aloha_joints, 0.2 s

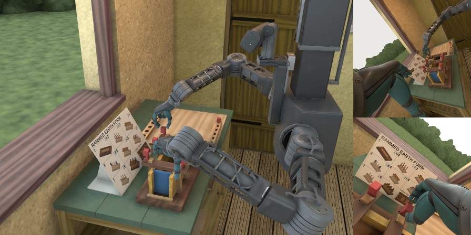R joints 102 58 -107 108 60 -68 70, 584 -271 234, -4 -1 -100, 98 -21 -3, 33, tips 15 23 124, 24 71 125, 7 71 125, -10 40 65. L joints 97 85 -75 107 128 -68 -37, 469 329 433, 13 -23 -97, -48 84 -26, 96, tips 15 12 123, 21 -106 124, 4 -106 125, -13 -107 122. Torso joints 398. Base. Camera 339 1294 1104, 10 -88 -46, -99 -12 0
[1.694, 1.491, -1.312, 1.875, 2.235, -1.184, -0.650, 1.00, 0.015, 0.012, 0.123, 0.021, -0.106, 0.124, 0.004, -0.106, 0.125, -0.013, -0.107, 0.122, 1.779, 1.004, -1.871, 1.890, 1.049, -1.180, 1.227, 0.34, 0.015, 0.023, 0.124, 0.024, 0.071, 0.125, 0.007, 0.071, 0.125, -0.010, 0.040, 0.065, 0.398, 0.000, 0.000, 0.000]

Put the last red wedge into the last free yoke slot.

[1.695, 1.492, -1.312, 1.876, 2.235, -1.185, -0.648, 1.00, 0.015, 0.012, 0.123, 0.021, -0.106, 0.124, 0.004, -0.106, 0.125, -0.013, -0.107, 0.122, 1.834, 1.065, -1.858, 1.932, 1.098, -1.217, 1.174, 0.35, 0.015, 0.023, 0.124, 0.024, 0.072, 0.125, 0.007, 0.071, 0.125, -0.010, 0.040, 0.066, 0.397, 0.000, 0.000, 0.000]
